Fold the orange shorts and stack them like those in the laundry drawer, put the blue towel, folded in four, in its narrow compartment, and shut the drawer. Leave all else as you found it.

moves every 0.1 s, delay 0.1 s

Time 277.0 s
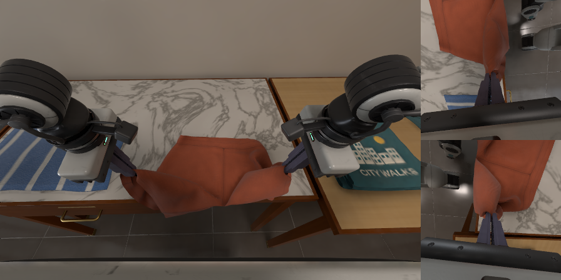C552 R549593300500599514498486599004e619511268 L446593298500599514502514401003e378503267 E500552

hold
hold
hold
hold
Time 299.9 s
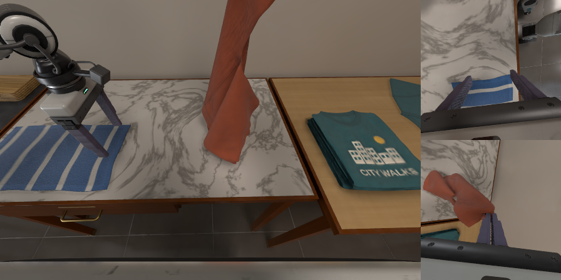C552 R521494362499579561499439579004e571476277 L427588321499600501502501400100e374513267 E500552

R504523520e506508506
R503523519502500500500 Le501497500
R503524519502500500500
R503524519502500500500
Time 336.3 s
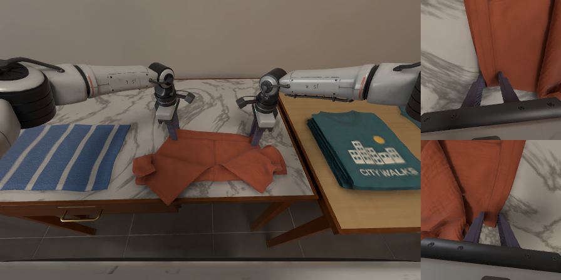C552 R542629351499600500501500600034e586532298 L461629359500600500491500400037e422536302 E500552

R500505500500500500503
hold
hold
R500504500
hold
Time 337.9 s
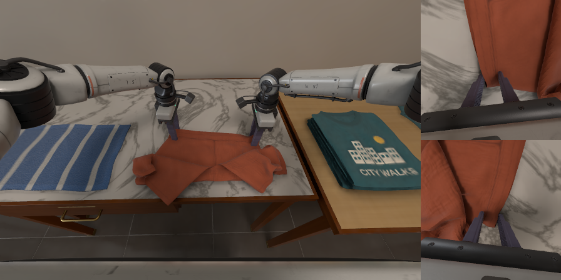C552 R542629351500600500501500600037e585532298 L461629359500600499491499400037e422536302 E500552

hold
L500505501500500500493
R500505501500500500494
hold
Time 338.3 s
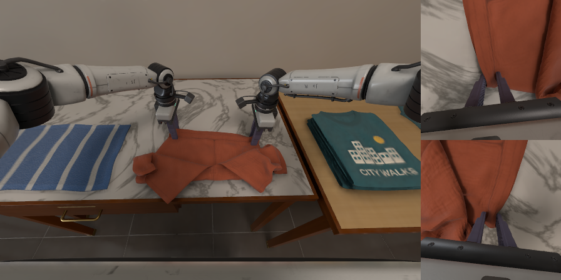C552 R542629351500600500501500600027e585532298 L461629359500600500491500400022e421536302 E500552

R500505500501500500493
R500505500501500500504
R501504501
R501505501500500500490 L499504501501500500490
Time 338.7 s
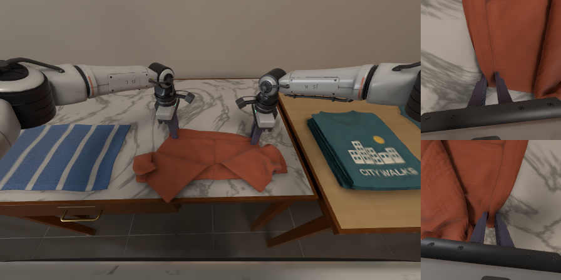C552 R542629351500600500501500600021e586532298 L461629359500600499491499400021e422536302 E500552

hold
hold
hold
R501504501500500500495 L499505500500500500496
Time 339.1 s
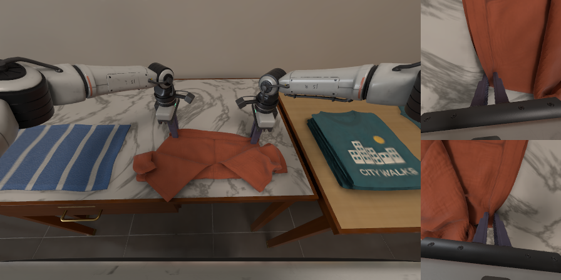C552 R542629351500600500501500600014e586532298 L461629360500600500491500400012e421536302 E500552

hold
R501505500
R500501501 L500501501
hold
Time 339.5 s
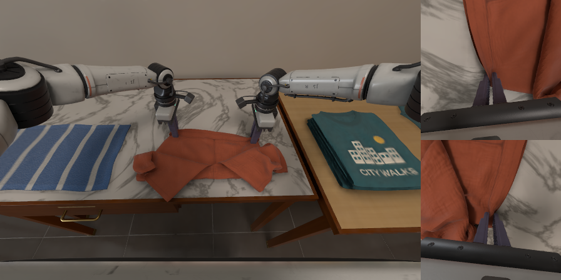C552 R542629351499600500501500600012e586532298 L461629359501600500491500400008e421535302 E500552

hold
L500501500500500500505
hold
R500501500500500500490 L500501500500500500495
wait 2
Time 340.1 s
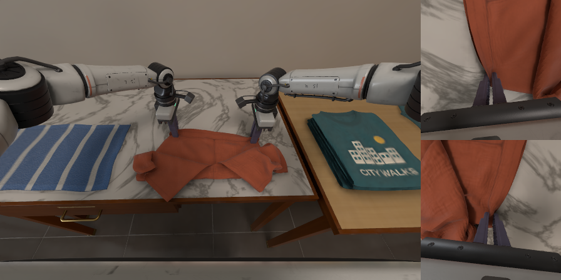C552 R542628351499600500501500600012e586532297 L462629359500600500491500400007e421535301 E500552

L499501500500500500494
hold
hold
hold
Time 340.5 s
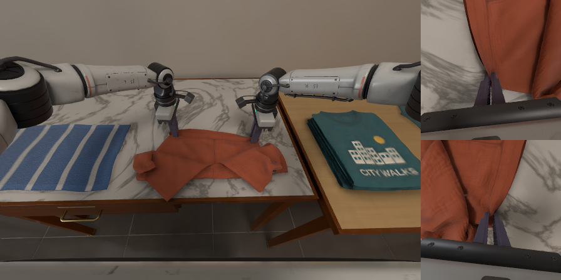C552 R542628351499600500501500600012e586532297 L461629359501600500491500400005e421535301 E500552

L500501501500500500490
R501502500500500500495
hold
L500501500
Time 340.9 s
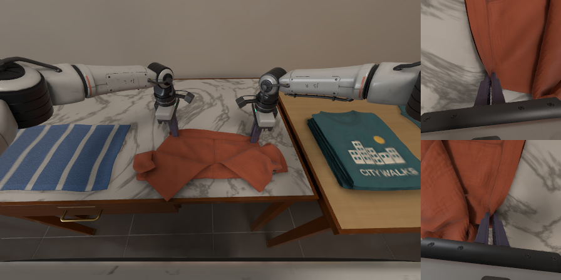C552 R542628351499600500501500600009e586531297 L461629359501600500491500400004e421535301 E500552

hold
hold
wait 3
R498488502501500500500 L497487498501499500500
R496474504503499500500 L494473496503497500500
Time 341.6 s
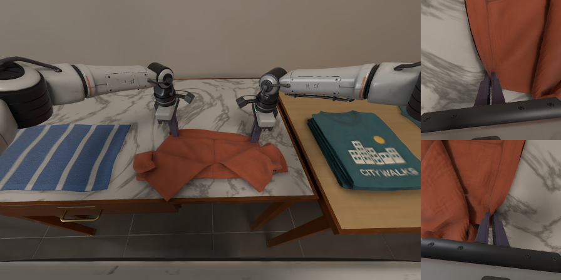C552 R542628351499600501501499600009e586531297 L461628359501600500491500400004e421535301 E500552

R494466505504499499500 L493465496504497500500
R494465504503499499500 L493466495503497500500
R494466505503499500500 L494466496503497500500
R495467505503499500500 L494466496503497500500
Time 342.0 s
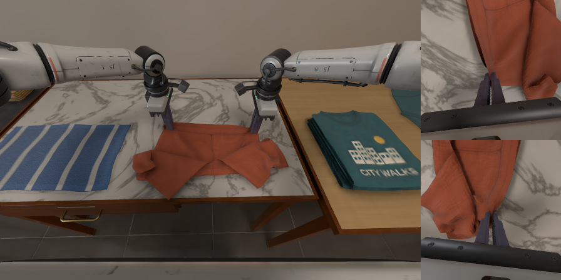C552 R539614353500600506500494600008e587524296 L458614357501600506495506400004e412526299 E500552

R494467504503499500500 L493466495503497500500
R494466504503499500500 L493467495503496500500
R495466504504499500500 L493467496503496500500
R496466505504500499500e498481496 L494466497503497501500e491479490
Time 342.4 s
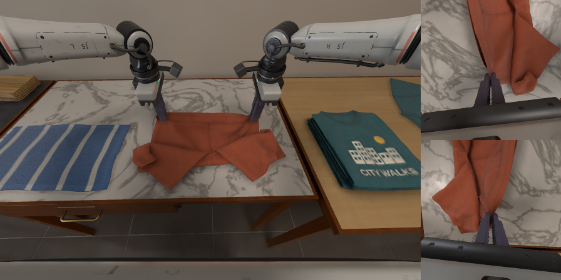C552 R537599355499599511498489599008e588517295 L456599355500599511500511401004e405517295 E500552

R497465506504500499500e498480496 L496464501504499501500e495480491
R498463507504500500500e500482494 L498463505505500500500e496481492
R500462508505500500500e502483493 L499463507505500500500
R500462508505500500500e502484493 L500462508505499500500
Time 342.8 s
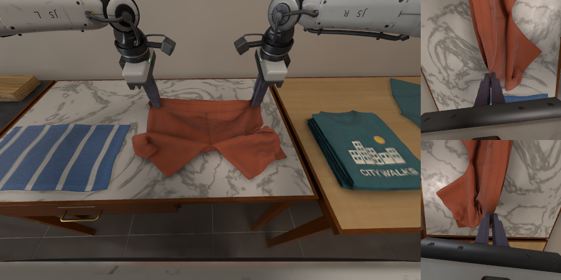C552 R535583358500598518498482598008e588509293 L454583356500598518502518402004e402509291 E500552

R500462507505500500500e501484493 L500462508506499500500
R500462508506500500500 L500462508506500501500
R500462508506500500500 L500462507506500501500
R500462508505500500500 L500461508505500500500
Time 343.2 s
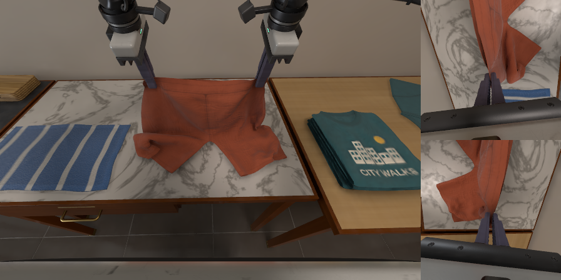C552 R536567361500597526498474597008e588502290 L454567359499597526502526403004e402502288 E500552

R500462507505500500500 L499462508505500500500
R500462507505500500500 L500462508506500500500
R500462508506500500500 L500461507506500500500
R500462508506500500500 L500462508506500500500
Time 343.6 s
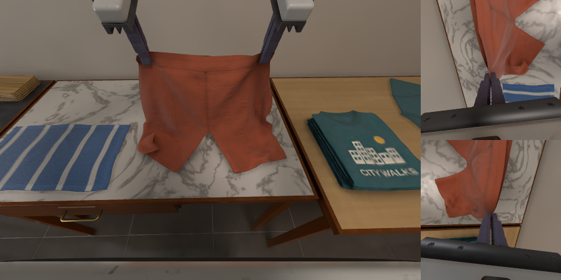C552 R535550364499594533498467594005e587497288 L454550363499594534502534406004e403496286 E500552

R500465510506500500500 L500465510507500501500
R499468512507500500500 L499468512507500501500
R500470514507500500500e492488495 L499469514507500500500
R500469514508500500500 L500470514508500500500
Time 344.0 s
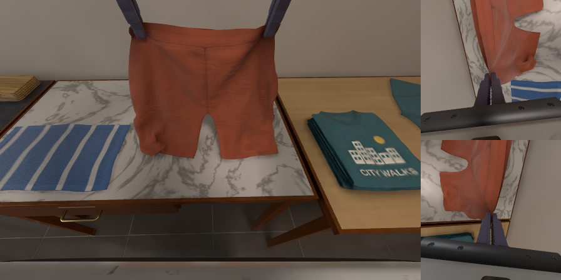C552 R535535369499591542498458591005e585492286 L454535367499591542502542409004e406492284 E500552

R500469513508500500500 L500470513508500500500
R500469513508500500500 L500469513508500500500e508489497
R499469514507500500500 L499468514508500501500e510489497
R499469514507500500500 L499469514508500501500e511490499
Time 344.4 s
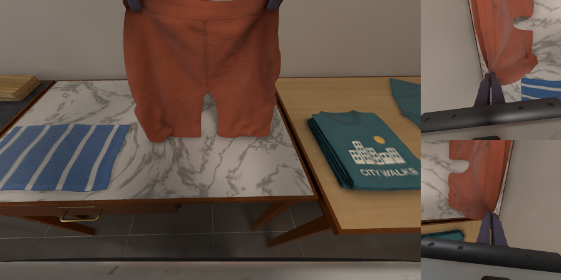C552 R535520376499585552498448585005e580487284 L454520374499585553502553415004e410487283 E500552

R500469513508501500500 L499469513507500500500
R500469513508500500500 L500469513507500500500
R500469513508500500500 L500469513508499500500
R500471512507500500500 L500471512508500500500
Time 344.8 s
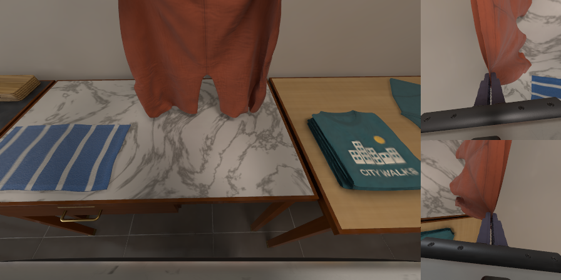C552 R535509381499580560498440580005e576485284 L454508379499580560502560420004e414484282 E500552

R500482507505500500500 L499481508505500500500
R500493503
hold
R500500500
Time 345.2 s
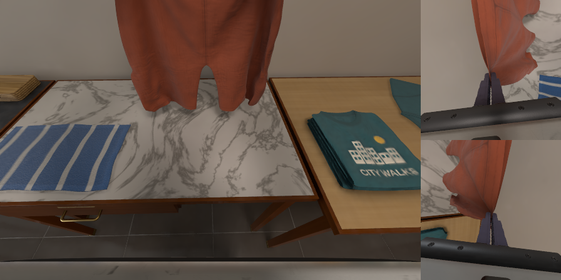C552 R535502383499576565498435576005e573483283 L454502382499577564502564423004e417483282 E500552

hold
hold
L500500499
R500499499
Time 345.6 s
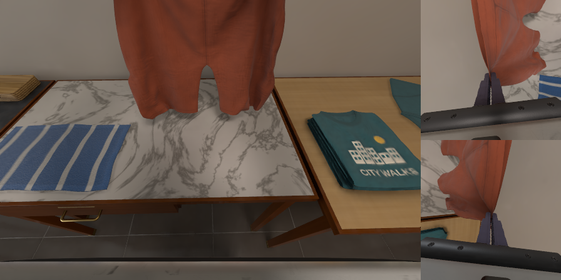C552 R535502383499576564498436576005e573483283 L454502382499577564502564423004e417483282 E500552

hold
hold
R500499500
hold
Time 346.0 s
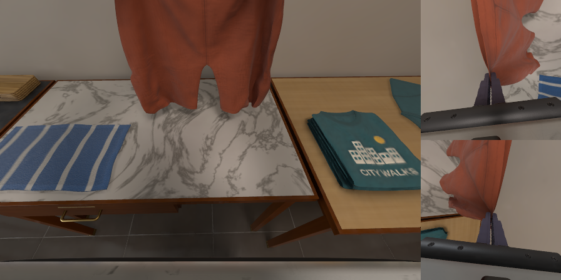C552 R535502383499576564498436576005e573483283 L454502382499577564502564423004e416483282 E500552

hold
hold
hold
hold
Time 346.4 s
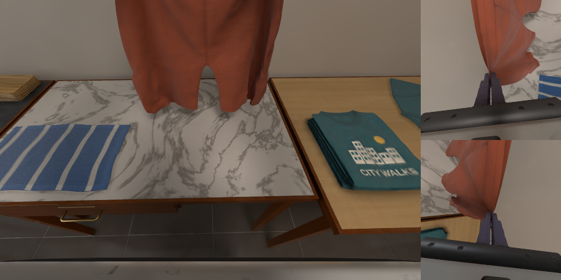C552 R535502383499576564498436576005e573483283 L454502382499577564502564423004e416483282 E500552

hold
hold
hold
hold
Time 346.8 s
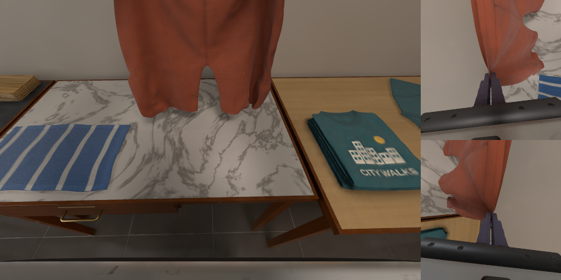C552 R535502383499576564498436576005e573483283 L454502382499577564502564423004e416483282 E500552

hold
hold
hold
hold
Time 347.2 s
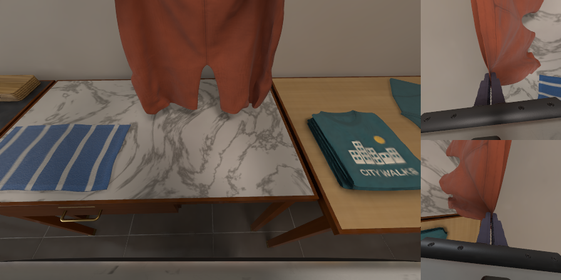C552 R535502383499576564498436576005e573483283 L454502382499577564502564423004e416483282 E500552

hold
hold
hold
hold
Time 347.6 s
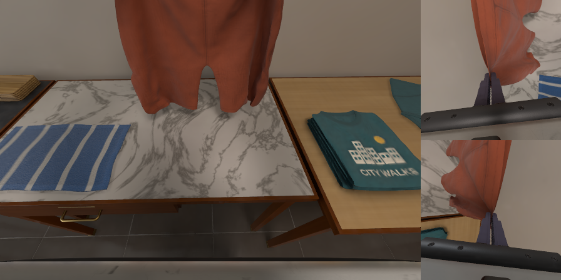C552 R535502383499576564498436576005e573483283 L454502382499577564502564423004e416483282 E500552

hold
hold
hold
hold
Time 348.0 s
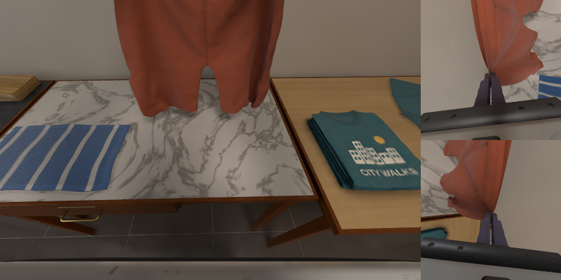C552 R535502383499576564498436576005e573483283 L454502382499577564502564423004e416483282 E500552

hold
hold
hold
hold
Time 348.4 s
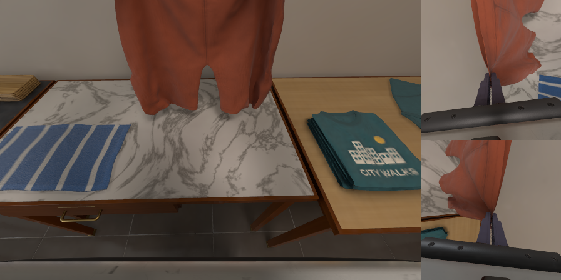C552 R535502383499576564498436576005e573483283 L454502382499577564502564423004e416483282 E500552

hold
hold
hold
hold
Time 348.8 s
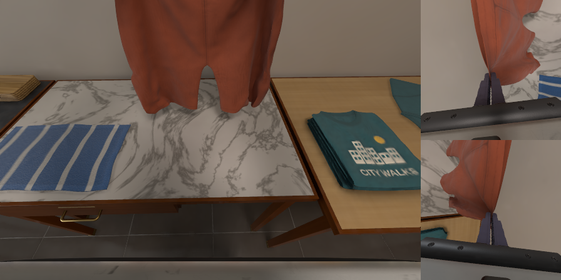C552 R535502383499576564498436576005e573483283 L454502382499577564502564423004e416483282 E500552

hold
hold
hold
hold
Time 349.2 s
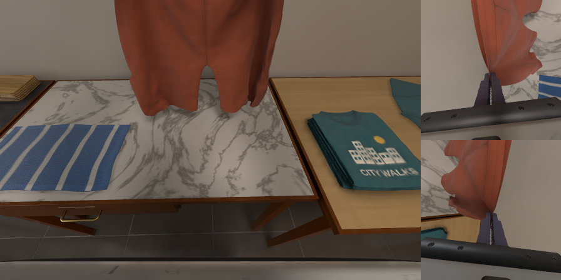C552 R535502383499576564498436576005e573483283 L454502382499577564502564423004e416483282 E500552

hold
hold
hold
hold
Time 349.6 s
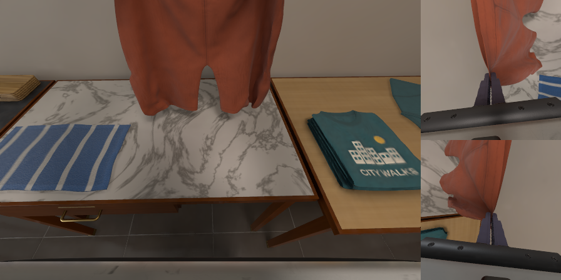C552 R535502383499576564498436576005e573483283 L454502382499577564502564423004e416483282 E500552

hold
hold
hold
hold
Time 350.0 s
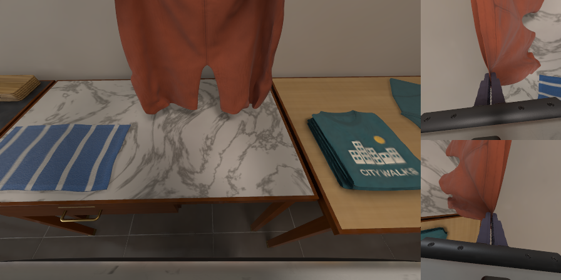C552 R535502383499576564498436576005e573483283 L454502382499577564502564423004e416483282 E500552

hold
hold
hold
hold
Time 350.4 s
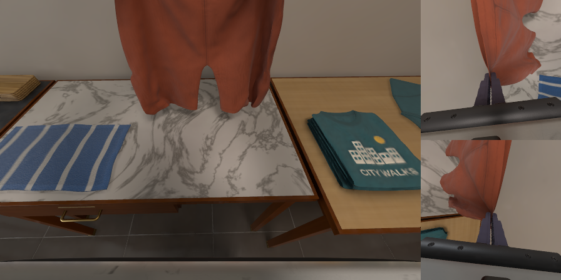C552 R535502383499576564498436576005e573483283 L454502382499577564502564423004e416483282 E500552

hold
hold
hold
hold
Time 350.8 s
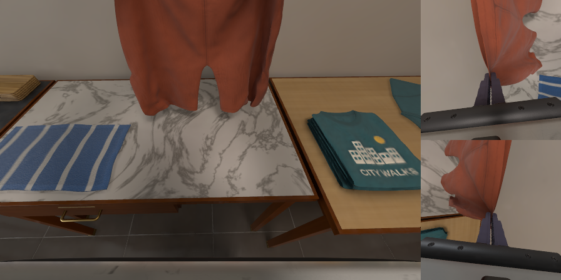C552 R535502383499576564498436576005e573483283 L454502382499577564502564423004e416483282 E500552

hold
R500500512503500500500 L499500512503500500500
R500501524506500500500 L499501524506500500500
R500504530507500500500 L499503530507500501500
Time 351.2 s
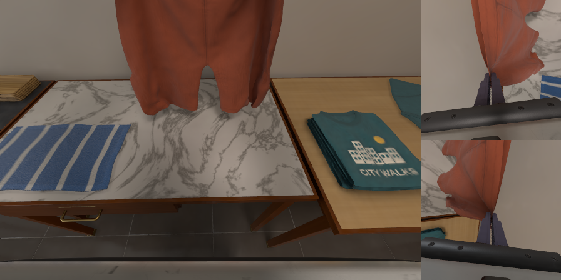C552 R535502387499575566498434575005e572484284 L453502385499575566502566425004e417483283 E500552

R500503530507500500500 L499502530508500501500
R500501529508500501500 L499501528508500500500
R500500529508500501500 L499501528508500500500
R500502529508500500500 L499501529508500500500
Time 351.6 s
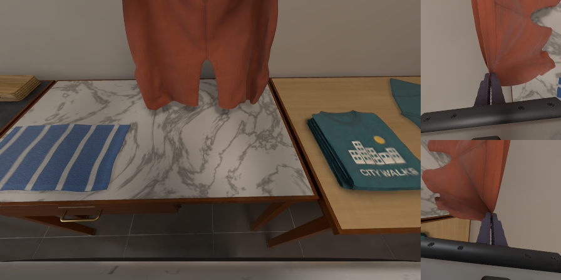C552 R535504399498568574499426568005e568488288 L453504398498568573502573432004e421487287 E500552

R500502528508501500500 L499502529508500501500
R500504526507501500500 L499505526508500501500
R500507524507500500500 L499507524507500500500
R499508523507500500500 L499508523507500500500
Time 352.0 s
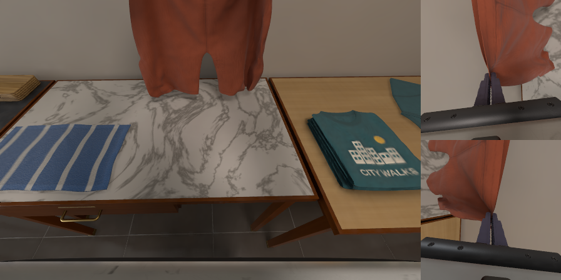C552 R535506411498560580499420560005e562493292 L453506409498560580501580440004e425492291 E500552

R500508523507500500500 L500508523507500500500
R499509523507500500500 L499509522507500500500
R499508521506500500500 L499509520506500500500
R499509507 L499510507
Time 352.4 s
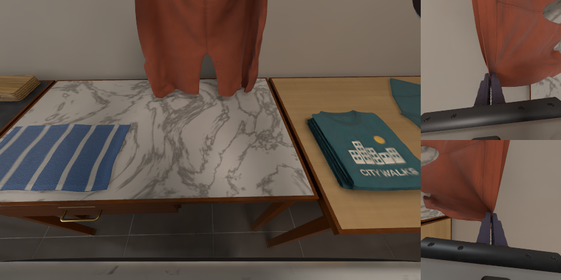C552 R534510421498552585499415552005e557499295 L453510419498552585501585448004e428497294 E500552

R500512491500500500500 L500512491500500500500
R502514481498500500500 L501513481498500500500
R502516479497500501500 L501515480497500500500
R501518481496500500500 L500518481496500500500
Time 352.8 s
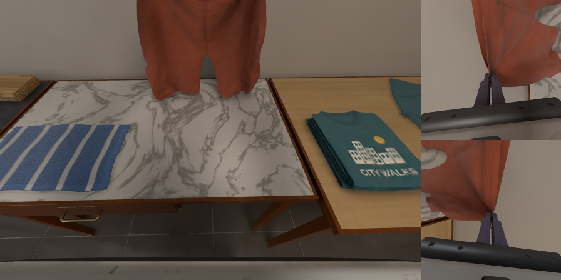C552 R534516418498552585499415552005e565499295 L453516416498552585501585448004e422498294 E500552

R501518481496500500500 L499517481497500500500e482493491
R501518477496500500500e520492492 L500517477496500500500
R501518474495500500500e519491490 L501519474495500500500
R501520472495500500500 L500520472495500500500
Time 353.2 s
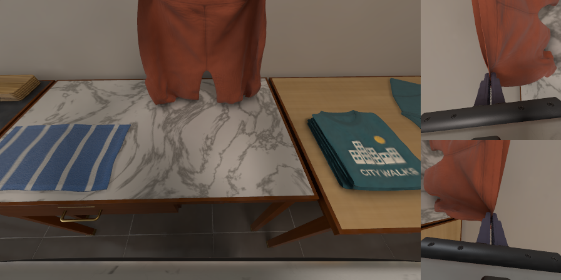C552 R535524408498557582499418557005e576496291 L453523407498557582501582443004e414495290 E500552

R501521472495500500500 L500521473495500500500
R501520472494500500500 L500520473494500500500
R501520473494500500500 L501520472494500500500
R501521473494500500500 L501520472494500500500
